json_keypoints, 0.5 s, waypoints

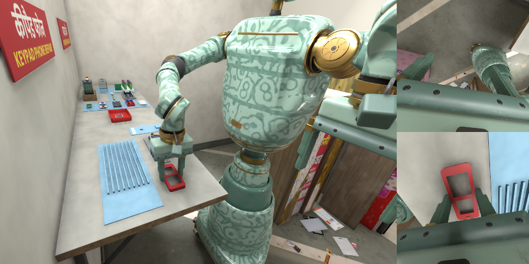R 468 86 12, 0 0 -100, 100 -5 0, 48. L 342 427 198, 0 0 -100, 0 -100 0, 110. Base. Camera 650 499 373, -49 -76 -43, -86 51 8
{"right": {"points": [467.2, 86.3, 131.9, 433.7, 87.9, 11.8, 501.3, 84.3, 12.0]}, "left": {"points": [341.6, 426.9, 317.6, 341.5, 361.8, 197.7, 341.5, 491.8, 197.6]}, "base": [0.0, 0.0, 0.000]}

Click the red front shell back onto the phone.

{"right": {"points": [466.4, 82.1, 155.3, 437.4, 83.5, 35.2, 496.1, 80.4, 35.4]}, "left": {"points": [341.5, 426.8, 317.7, 341.4, 361.7, 197.7, 341.5, 491.7, 197.6]}, "base": [0.0, -0.1, 0.000]}
